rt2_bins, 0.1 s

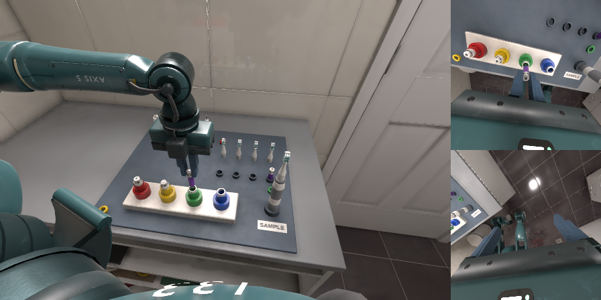R 395 -271 341, 0 0 -100, 0 -100 0, 110. L 334 257 146, 0 0 -100, 34 -94 0, 13. Base. Head 29 42. Camera 103 40 485, 65 36 -67, 48 -88 0

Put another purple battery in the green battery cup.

0 128 128 128 128 128 128 0 128 128 126 128 128 128 254 128 128 128 128 128
